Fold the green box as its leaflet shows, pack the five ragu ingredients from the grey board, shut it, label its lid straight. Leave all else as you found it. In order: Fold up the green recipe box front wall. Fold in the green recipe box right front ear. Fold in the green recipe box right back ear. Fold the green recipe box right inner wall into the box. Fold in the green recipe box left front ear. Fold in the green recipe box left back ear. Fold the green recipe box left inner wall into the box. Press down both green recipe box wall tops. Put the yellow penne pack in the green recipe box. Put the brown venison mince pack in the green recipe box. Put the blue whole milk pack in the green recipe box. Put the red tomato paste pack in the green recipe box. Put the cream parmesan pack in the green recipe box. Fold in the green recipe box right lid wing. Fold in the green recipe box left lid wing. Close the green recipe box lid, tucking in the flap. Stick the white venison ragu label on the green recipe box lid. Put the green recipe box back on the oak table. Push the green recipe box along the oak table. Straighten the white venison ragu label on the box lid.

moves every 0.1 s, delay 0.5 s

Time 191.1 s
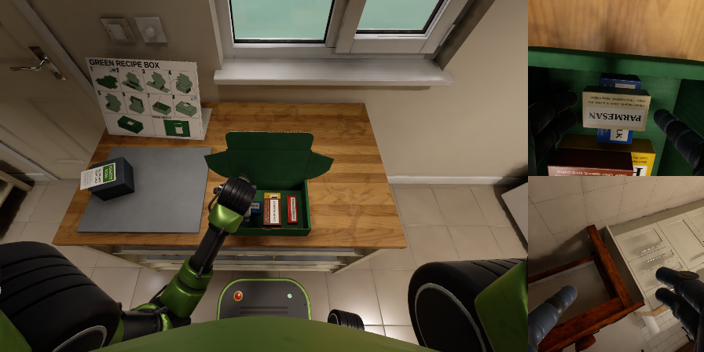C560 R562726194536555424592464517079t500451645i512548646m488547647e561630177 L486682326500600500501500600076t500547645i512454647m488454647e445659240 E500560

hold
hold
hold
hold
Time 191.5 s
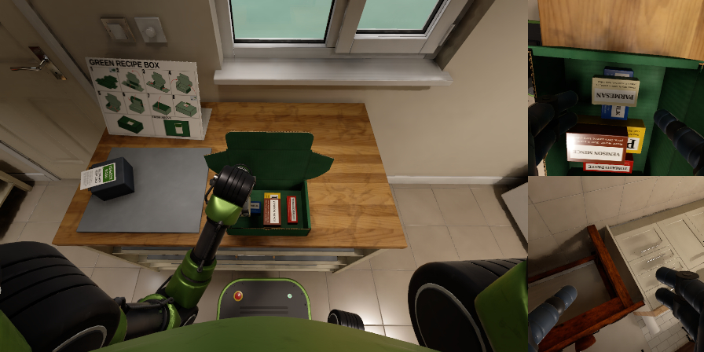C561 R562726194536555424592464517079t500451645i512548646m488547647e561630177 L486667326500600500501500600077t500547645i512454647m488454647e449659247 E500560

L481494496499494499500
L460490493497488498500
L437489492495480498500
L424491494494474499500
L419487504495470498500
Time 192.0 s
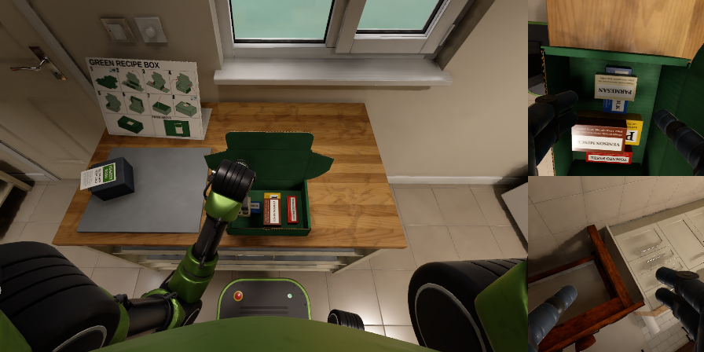C561 R562726194536555424592464517079t500451645i512548646m488547647e561630177 L486665326500600500501500600076t500547645i512454647m488454647e449659248 E500560

L420480515497469496500
L425470522500471493500
L433465523502476492500
L453472516503484494500
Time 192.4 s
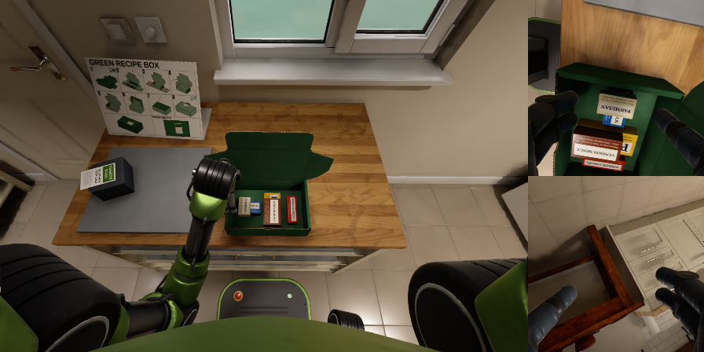C560 R562726194536555424592464517079t500451645i512548646m488547647e561630177 L467662323503600495480505598076t500547645i512454647m488454647e448659245 E500560

hold
L490493503
hold
L499499500500499501500
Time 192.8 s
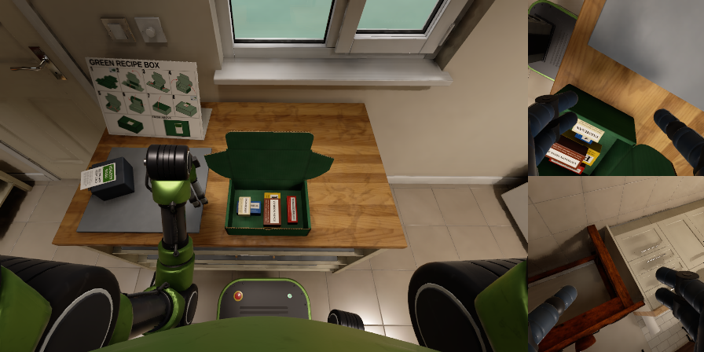C561 R562726194536555424592464517079t500451645i512548646m488547647e561630177 L444653329513599497452509587076t500547645i512454647m488454647e448659254 E500560

L500500500
hold
hold
R500498500 L500498500
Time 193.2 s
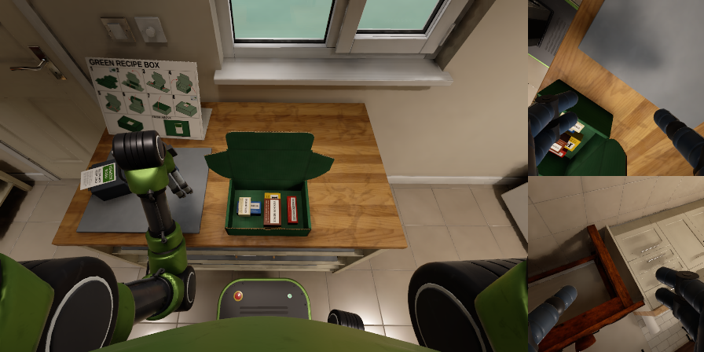C561 R562726194536555424592464517079t500451645i512548646m488547647e561630177 L440650331514599499448508585076t500547645i512454647m488454647e446658259 E500560

R500494500e500494500 L500494500e500494500
R500487500e500487500 L500487500e500487500
R500479499e500479500 L500479500e500479499
R500472499e500473499 L500472500e500474502
R500466499e500469497 L500466499e499471506
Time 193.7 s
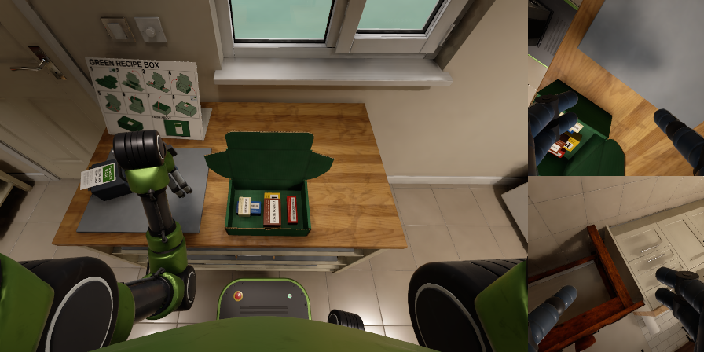C561 R562726194536555424592464517079t500451645i512548646m488547647e561630177 L440650331514599499447508585076t500547645i512454647m488454647e446658260 E500560

R500466500e500469498 L500466499e500471505
R500469500e500470499 L500469499e500471503
R500471500e500472500 L500471500e500472501
R500472500e500472500 L500471500e500472501
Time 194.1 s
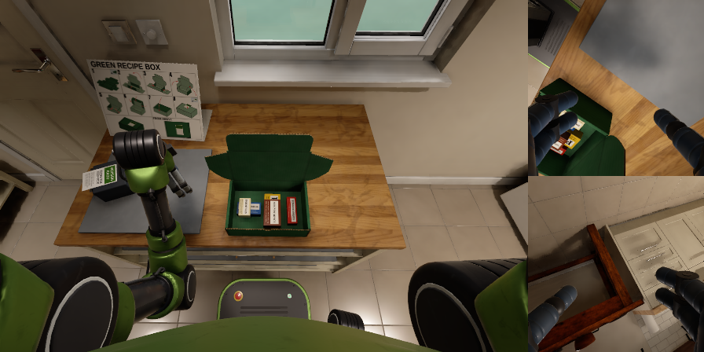C561 R562726194536555424592464517079t500451645i512548646m488547647e561629177 L440650331514599499447508585076t500547645i512454647m488454647e446658260 E500560

R500472500e500472500 L500471500e500472501
R500473500e500473501 L500473500e500472499
R500472500e500472500 L500472500e500472500
R500473500e500473501 L500473500e500472499
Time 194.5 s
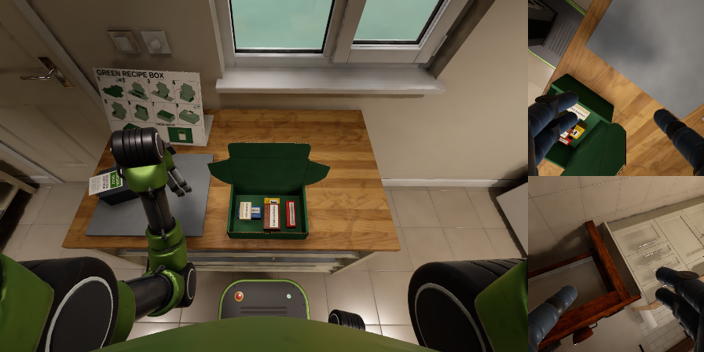C561 R562724194536555424592464517079t500451645i512548646m488547647e561628176 L440649331514599499447508585076t500547645i512454647m488454647e446657261 E500560

R500472500e500472500 L500472500e500472499
R500472500e500472500 L500472500e500472499
R500472500e500472500 L500472500e500472499
R500474500e500473501 L500474499e500472498
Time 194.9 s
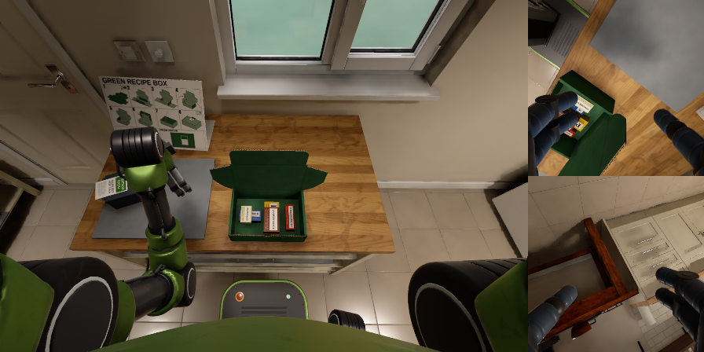C561 R562724194536555424592464517079t500451645i512548646m488547647e561628176 L440649331514599499447508585076t500547645i512454647m488454647e446657261 E500560

R500478500e500475503 L500478499e500473494
R500485500e500482503 L500485499e500480494
hold
hold
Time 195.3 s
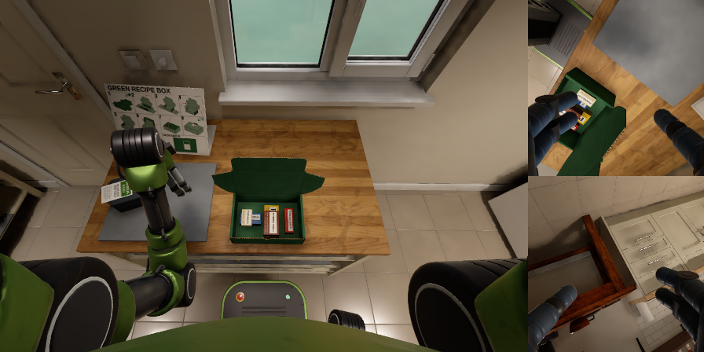C561 R562724194536555424592464517079t500451645i512548646m488547647e561628176 L440649331514599499447508585076t500547645i512454647m488454647e446657261 E500560

hold
hold
B497500500
B487500499
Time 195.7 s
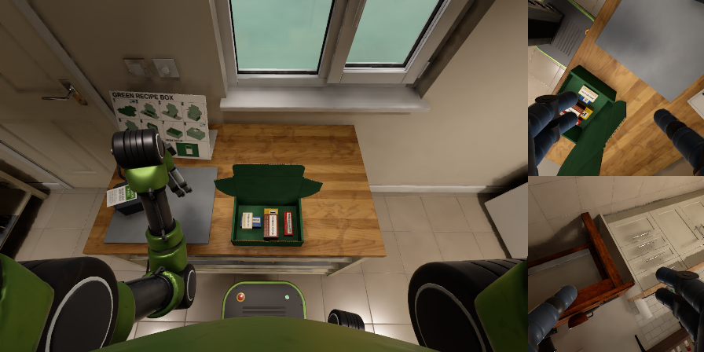C560 R562726194536555424592464517079t500451645i512548646m488547647e561630177 L440651331514599499447508585076t500547645i512454647m488454647e446658260 E500560

B473499498
B458498497
B448498497
B442498496
B441498496
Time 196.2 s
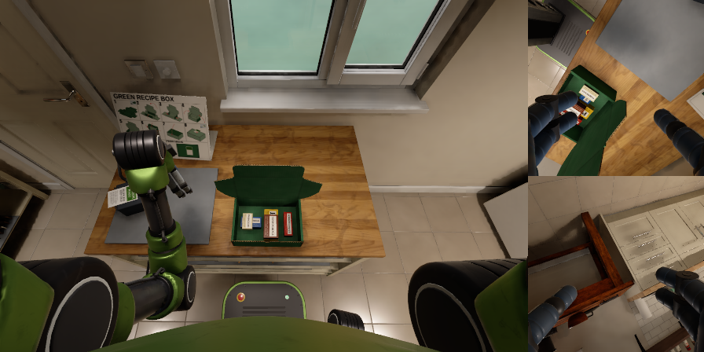C561 R562726193536555424592464517079t500451645i512548646m488547647e561629175 L440651330514599499447508585076t500547645i512454647m488454647e446658258 E500560

B445498496
B455498497
B468498498
B483499499
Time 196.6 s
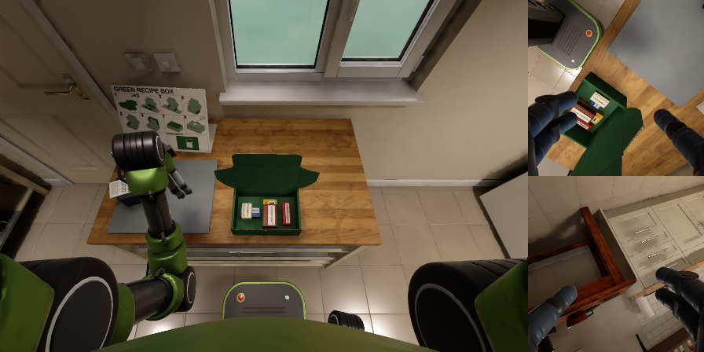C561 R562726192536555424592464517079t500451645i512548646m488547647e561629172 L440650330514599499448508585076t500547645i512454647m488454647e447658255 E500560

hold
hold
hold
hold
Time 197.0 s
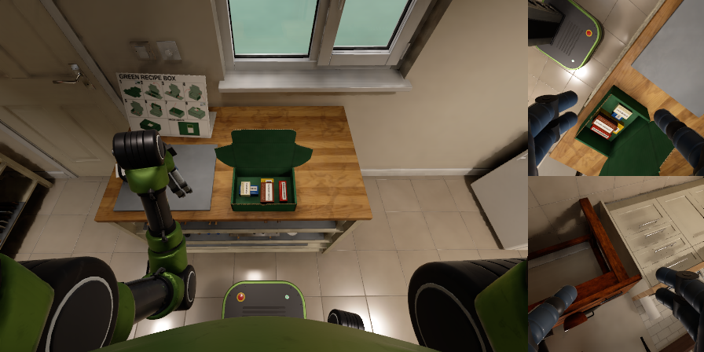C560 R562726195536555425592464517079t500451645i512548646m488547647e561630180 L440650332514599500447507585076t500547645i512454647m488454647e446658262 E500560

hold
hold
hold
hold
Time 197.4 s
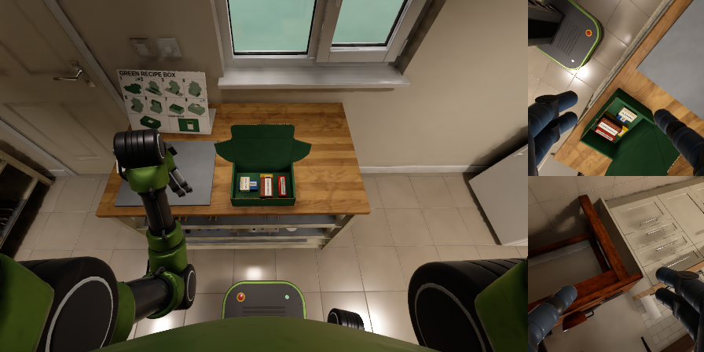C561 R562726193536555424592464517079t500451645i512548646m488548647e561630176 L440651331514599499447508585076t500547645i512454647m488454647e446658259 E500560

hold
R503503514503497501500t500505500i500494500m500495500 L506508509498495493500t500495500i500505500m500505500
R505506525506494502500t500512500i500487500m500488500e475507507 L512515515497491487500t500488500i500512500m500512500
R506507528507493502500t500512500e447508511 L515519518496488484500t500488500m500512500
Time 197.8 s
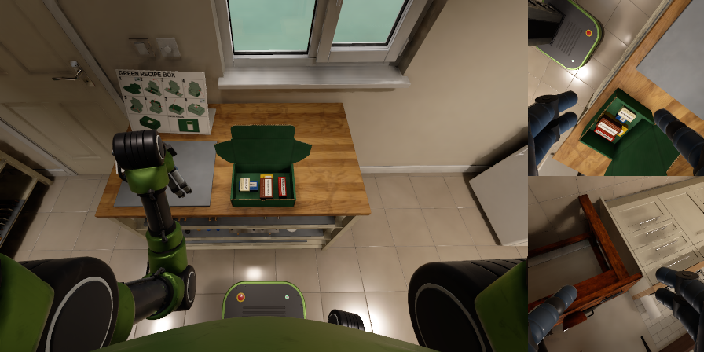C560 R562726194536555425592464517079t500451645i512548646m488547647e561630177 L440650331514599499447508585076t500547645i512454647m488454647e446658260 E500560

R504504519505495501500t500512500i500488500m500488500e444505509 L514518518495488484500t500488500i500512500m500512500
R502502510t500504500i500497500m500497500 L512516517495488485500i500507500
R501500503t500513497i500490498m500490498 L511514515496489486500t500493499i500506499m500506499
Rt500503500i500498500m500497500 L510509510497492490500t500497500i500503500m500503500
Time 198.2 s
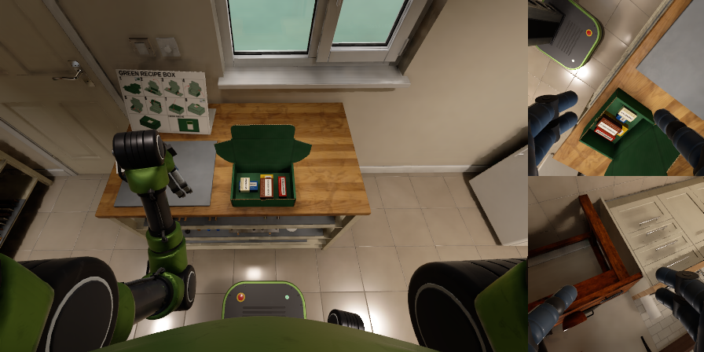C561 R563727195537556426592464518075t500454645i512545646m488545647e560630178 L441651332517599499446510583072t500545645i512456647m488456647e446658260 E500560

Rt500513497i500490498m500489498e500500500 L507505505t500495499i500505499m500504499
Rt500496501i500502501m500501501 Lt500485496i500512497m500512497
Rt500496501i500502501 Lt500498500i500502500m500502500
Lt500490498i500509499m500509499
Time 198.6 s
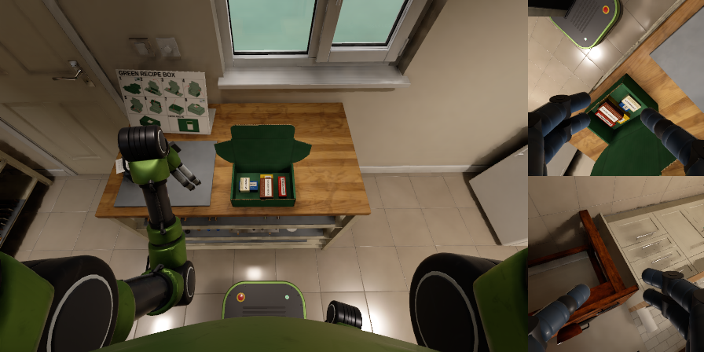C561 R564728202539561431591465521051t500466645i512533646m488534647e547632180 L446657338534594497438525575046t500532645i512468647m488468647e446658263 E500560

Lt500507503i500496502m500496502
Lm500497501
Lt500507502
hold
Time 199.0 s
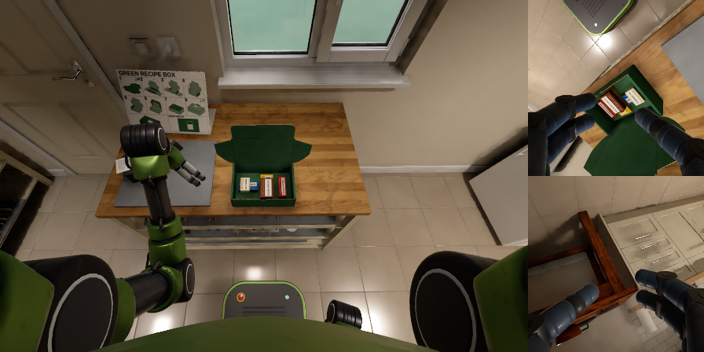C561 R564728202540561431591464521041t500471645i512529646m488529646e545632180 L448659340541591497436531571027t500521643i512477645m488477645e445657263 E500560

hold
hold
R502501505502499500500e540501497 L501501500500499498500
R503501510e577503499 L503502501499498497500
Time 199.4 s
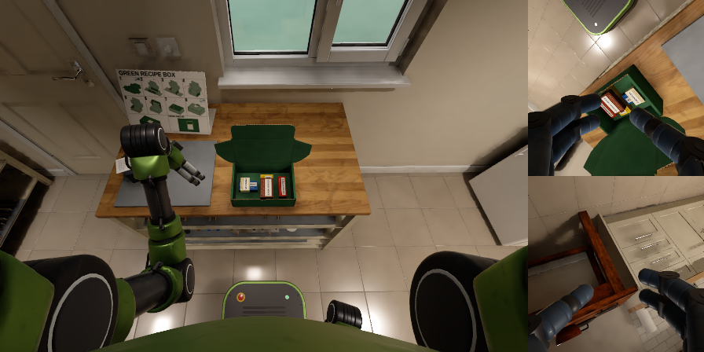C561 R564728202540561431591464521045t500468645i512531647m488531647e546632180 L448659340541591497436531571034t500526646i512475647m488475646e445657263 E500560

R503501513503498501500e599504506 L504503503499497496500
R501501513503498501500e595504517 L506503503499497496500
R499501513503498501500e562504516 L506503504499497495500
R498501514503498501500e523504510 L504504504498497495500
R498501514503498501500e493504502 L502504504498496495500
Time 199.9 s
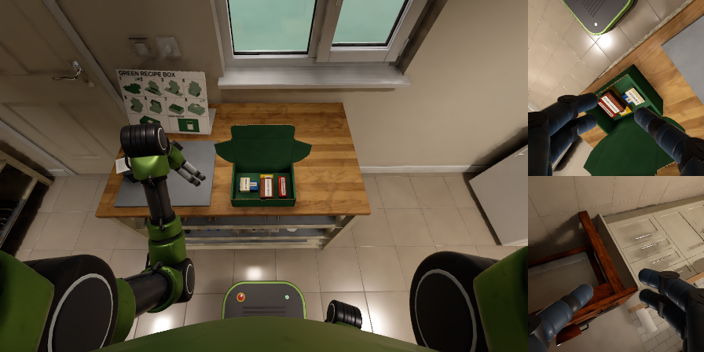C561 R565728203540561432591464521045t500468645i512531647m488531647e555632179 L449659340542591497436532570036t500527646i512474647m488474646e446658263 E500560

R498500514503498500500e480504499 L502504503498496495500
R500501521505497500500 L505505506497494492500
R502503536508494501500 L510509510495490487500
R505504550511492502500 L514512515493486482500
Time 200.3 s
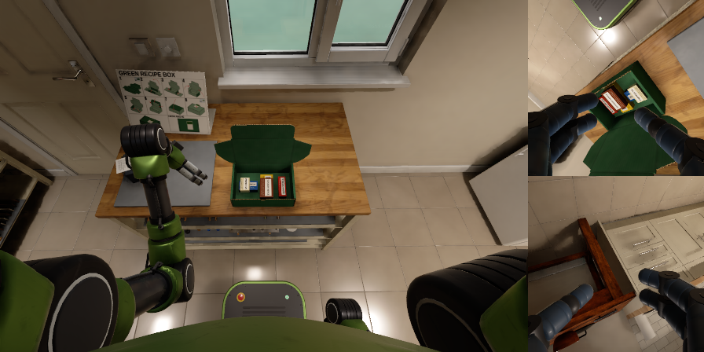C561 R564729207541563435591464522046t500468645i512531647m488531647e577633183 L449660341546589497436535568037t500527646i512474647m488474646e444658263 E500560

R506505559513491502500 L516513518491482479500
R506505561513490502500 L516513519489481478500
R505505562514490502500 L514511519488480478500
R502504564513490502500 L513510518488480478500
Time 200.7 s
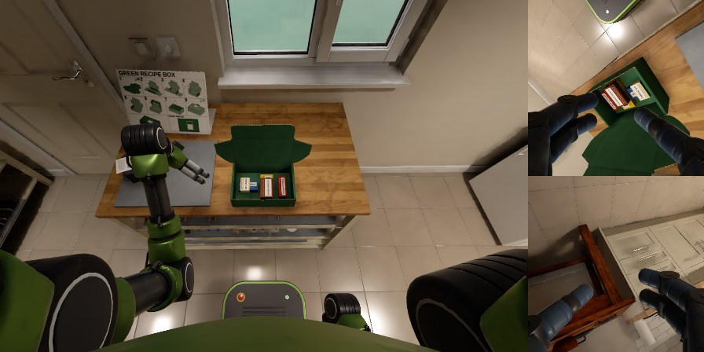C561 R565729214543567440590463524046t500468645i512531647m488531647e573635184 L452662343554584497435544562037t500527646i512474647m488474646e445657265 E500560

R498503568513489502500 L511508518487480478500
R493500574513488502500 L510507518486480479500
R487498577513488503500 L509505518485480479500
R482494578512488504500 L508504518485480480500
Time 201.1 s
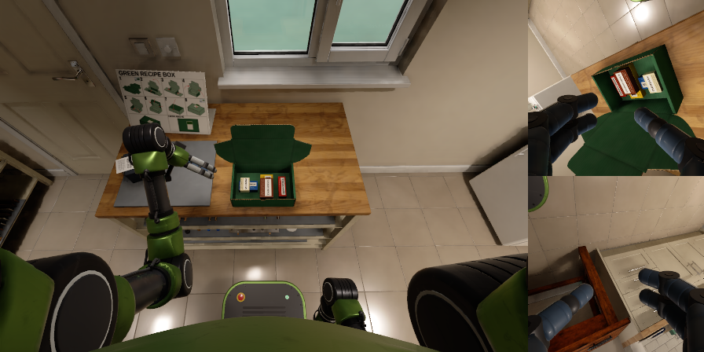C561 R566731234547576455588462528046t500468645i512531647m488531647e565640189 L457666349572569502437565543037t500527646i512474647m488474646e443657266 E500560

R478491577512488505500 L506503518484480480500
R475488576512488505500 L504501518484481480500
R472485575512488505500 L503500517483481480500
R470482573512488506500 L502498517482482480500
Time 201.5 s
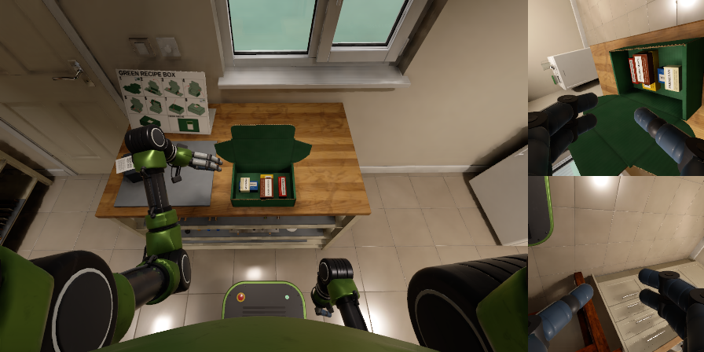C561 R565732254549582470586460532046t500468645i512531647m488531647e566647200 L461668355584553509446581522037t500527646i512474647m488474646e442656269 E500560

R468478571512489506500 L502497517481482480500
R467475570511489507500 L501496517481483480500
R467471569511489508500 L500495517481483481500
R471468568511490509500 L500494517481483481500
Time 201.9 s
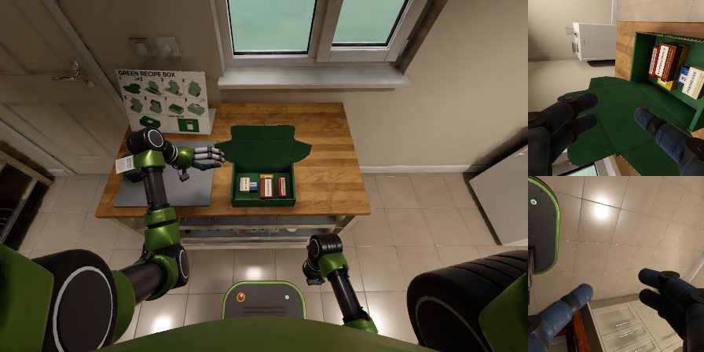C561 R557729282547588489583460539046t500468645i512531647m488531647e566654214 L463669362592534522467594493037t500527646i512474647m488474646e440655270 E500560

R478464568511492511500 L499494518480483480500
R490463569511493514500 L498493518480484480500
R503464571511493517500 L497493518480484480500
R514469573510490519500 L497492517480485480500
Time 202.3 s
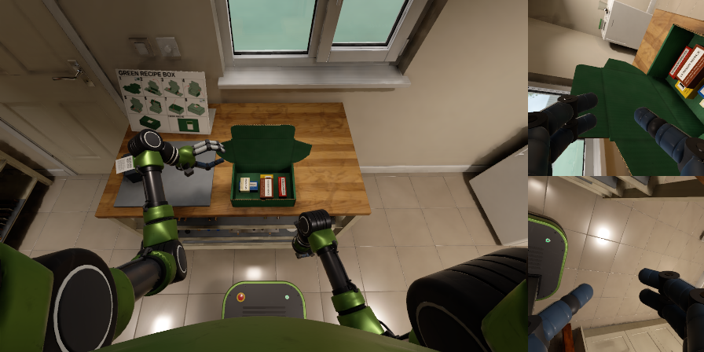C561 R548723303542591504581461544046t500468645i512531647m488531647e563658228 L463668367592521533489595472037t500527646i512474647m488474646e439654273 E500560

R520476575511488520500 L497493517480485480500
R523481576512485520500 L497492516479486480500
R525483577514483521500 L496493516479486479500
R527482576516482521500 L496492515479488479500
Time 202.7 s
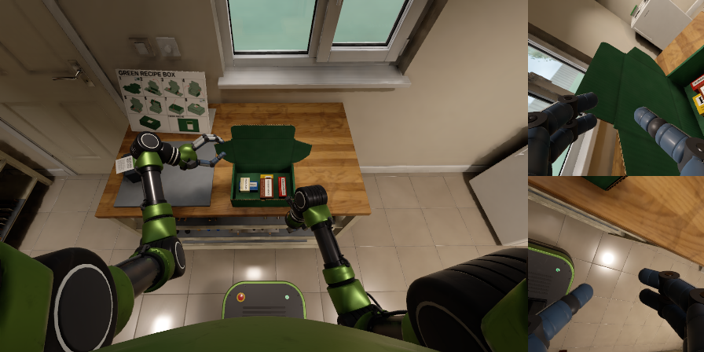C561 R541711328526594520582467547046t500468645i512531647m488531647e559659241 L463665374587508548519584450037t500527646i512474647m488474646e438654275 E500560

R530480574518482521500 L496493514478489479500
R533475570520483521500 L500494513479492480500
R536470566522485521500 L507495511480496482500
R528471555522488518500 L516496508483501485500
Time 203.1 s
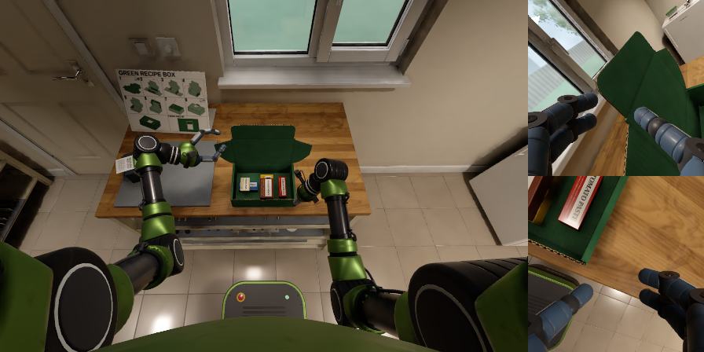C561 R546704353501594533580480556046t500468645i512531647m488531647e558658258 L461663380580502560545564438037t500527646i512474647m488474646e437653276 E500560

R511478541518492514500 L524497506486505488500
R492489525513495509500 L529498504490507492500
R478500513 L530498502494509495500
R472506504 L528499500497509497500
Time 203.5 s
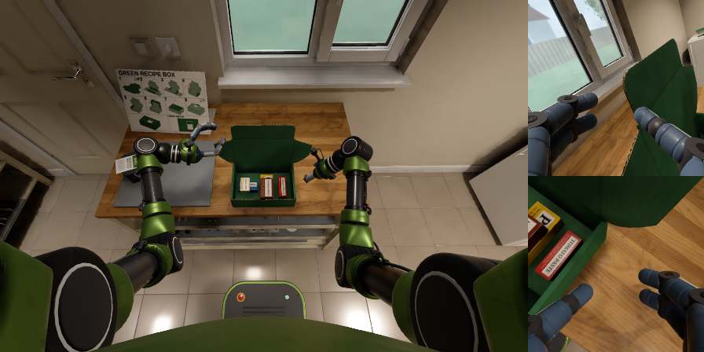C561 R554698374475585546573485567046t500468645i512531647m488531647e565653277 L460661384574500568562539432037t500527646i512474647m488474646e436652277 E500560

R473509500 L524498499499508498500
R479507498 L518499499
R488505498 L512499499500503500500
hold
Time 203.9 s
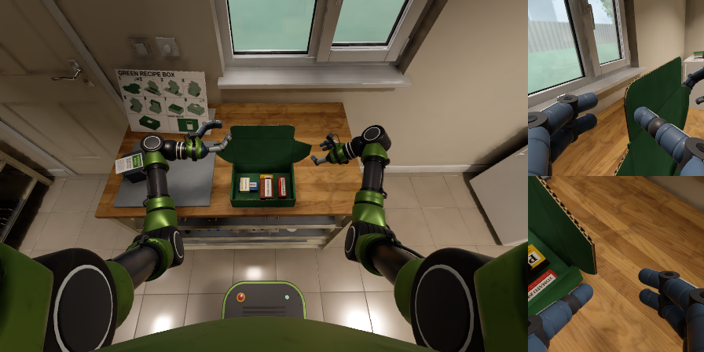C561 R556691387458570558569483571046t500468645i512531647m488531647e568650284 L467661387577501564563520425037t500527646i512474647m488474646e437651281 E500560

hold
R499499499
hold
hold
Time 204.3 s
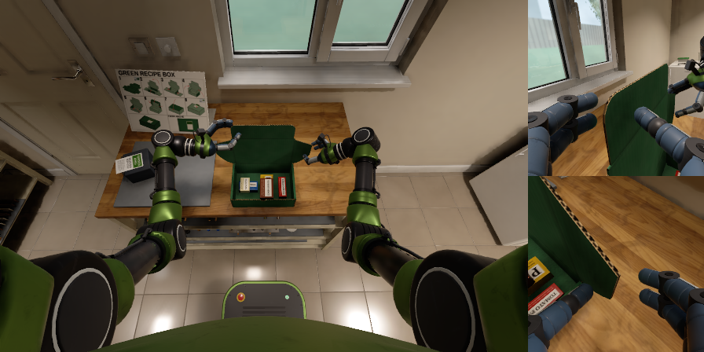C561 R549694388457569559569483571046t500468645i512531647m488531647e566651283 L475661387582500558557517420037t500527646i512474647m488474646e439649284 E500560

hold
R500498499
R500498498 L499498498
R499498498
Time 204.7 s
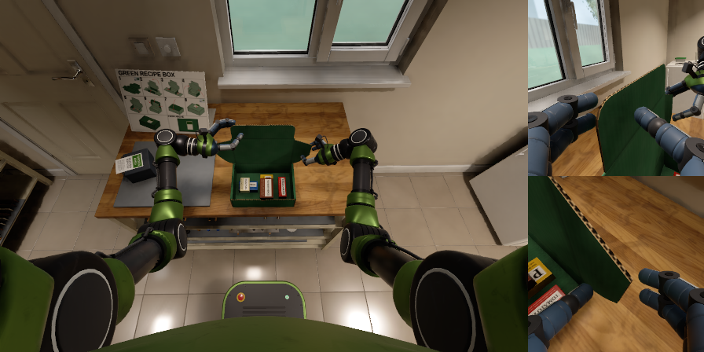C561 R548694388457568559569483571046t500468645i512531647m488531647e566651283 L476660387582500557556517419037t500527646i512474647m488474646e439649285 E500560

hold
hold
R500499499
hold
Rt500504500i500496500m500495500 Lt500495500i500505500m500504500
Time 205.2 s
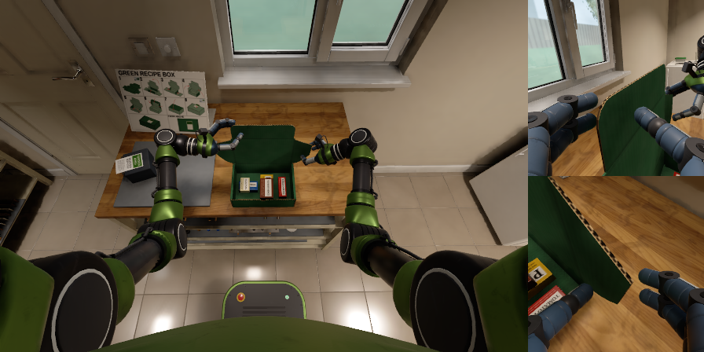C561 R548694388457568559569483570046t500468645i512531647m488531647e566651283 L476660387582500557556517419037t500527646i512474647m488474646e439649285 E500560

R500499499t500505500i500495500
R499499498i500495500m500495500 L499500498t500495500i500506500m500504500
R498499498t500505500i500495500m500495500 L498500498t500495500i500506500m500504500
R497499498t500505500i500495500m500495500 L497500498t500495500i500505500m500504500
R497499498t500505500i500495500m500495500 L497499498t500495500i500506500m500504500
R497500498t500505500i500495500m500495500 L497499498t500495500i500506500m500504500
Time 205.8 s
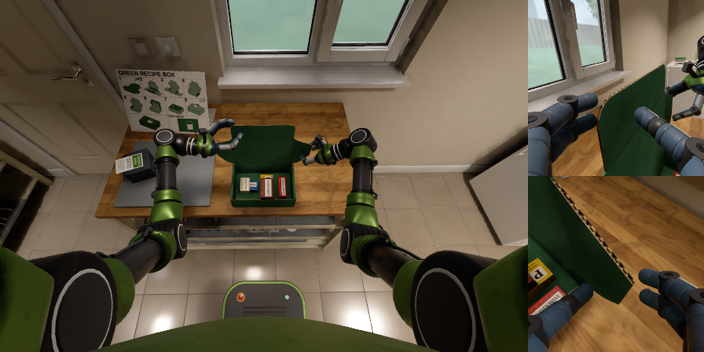C561 R547694388457568559569483571042t500470645i512529647m488529647e566651283 L476660387582500557556517419033t500525646i512475647m488475646e439649285 E500560

R497500498500499500500t500505500i500495500m500495500 L497499498t500495500i500506500m500504501
Rt500505500i500495500m500495500 L497500497502500500500t500495500i500506500m500504501
Rt500505500i500495500m500495500 L498501494510501502500t500495500i500506500m500505500
Rt500505500i500495500m500494500 L499502491519503505500t500495500i500506500m500506500
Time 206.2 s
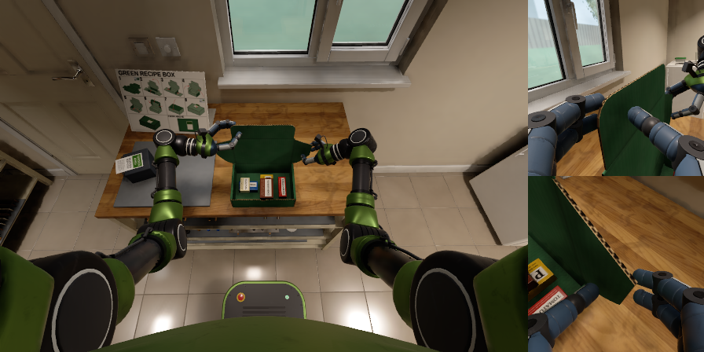C561 R547694388457568559569483570030t500476645i512523647m488523647e566651282 L475660387582500557556517419021t500519646i512482647m488480646e438649285 E500560

Rt500499500i500495500m500494500 L500503489527504508500t500495500i500501499m500506499
Ri500495500m500494500 L500503488531505510500t500500499m500506500
Ri500495500m500494500 L500504488532505510500t500500499m500506499
Ri500495500m500499499 L499505488532506511500m500505500
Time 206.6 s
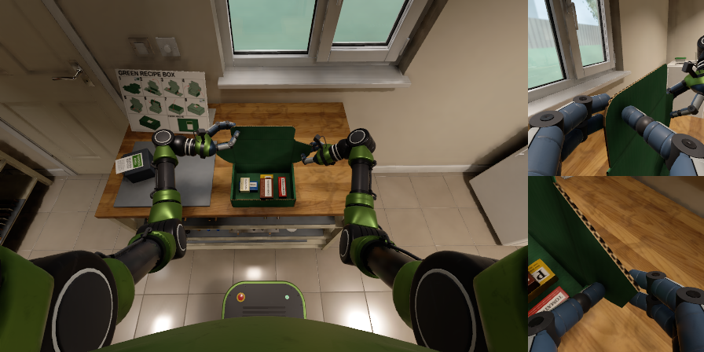C561 R546694387456569558568483571019t500482645i512518647m488517647e566651282 L474660386582500557556518419010t500513646i512488647m488484647e438650284 E500560

Ri500495500 L499506488531507512500t500494498i500508497m500503498
Ri500495500 L499507488530509513500t500484493i500517493m500509495
Rt500505498i500497498m500495498 L500508488529510514500t500475486i500526488m500516491
Rt500515494i500490495m500486495 L499509488528510516500t500474485i500529486m500517491
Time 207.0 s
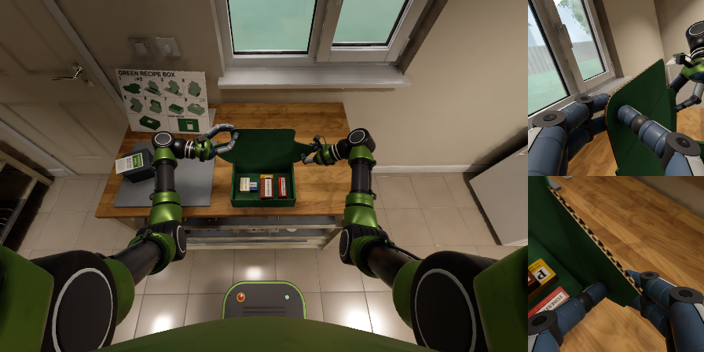C561 R546694388456569558568483571013t500481646i512512647m488512647e566651282 L474661383585491552550545426006t500511646i512486648m488491647e438650283 E500560

Rt500525488i500484491m500479491 L499513488527511517500
Rm500480491 L498517488527511518500t500477486i500529486
Rt500522488i500489493m500479489 L498522489527511517500t500478487m500516491
Rt500522489 L498524490527508515500i500526488
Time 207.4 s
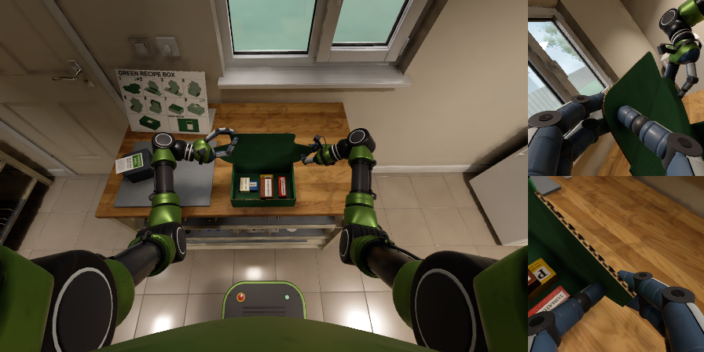C561 R546694388456568558568483571012t500480646i512506647m488512647e566651283 L474663380590486541537573443002t500509645i512484648m488496645e438650283 E500560

Ri500488493 L498524493529505511500i500523489m500518490
L498522496531502507500i500520490m500520489
L498520498533500505500
L498519500533499504500
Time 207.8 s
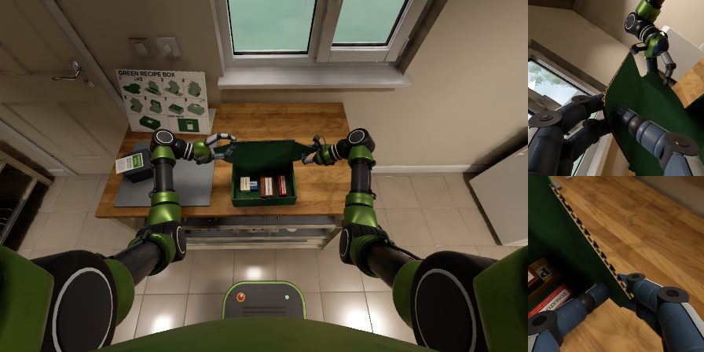C561 R546694388456568558568483571000t500486643i512500643m488507646e565651283 L474666376596492526517592465000t500506644i512487647m488496645e438650283 E500560

L498518501533498505500i500517492m500522488
L498518503533498505500
L498518505532496507500
L498518507530493508500
